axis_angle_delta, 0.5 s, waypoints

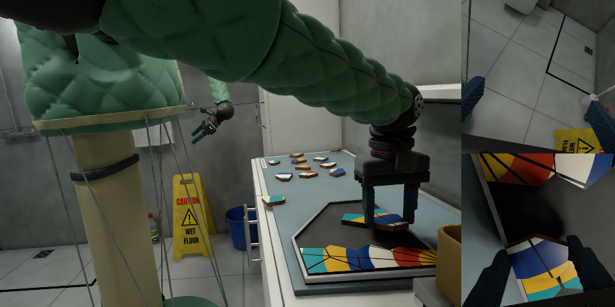R 696 -356 51, -1 1 -100, -99 -14 1, 61. L 64 433 122, -82 -14 -55, -29 94 20, 110. Camera 515 -878 305, -20 96 -20, 98 18 -11

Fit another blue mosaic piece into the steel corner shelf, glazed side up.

right position: 0.0 0.0 -1.3; rotation: 0.96 0.27 0.01 0.5; gripper: 5.2
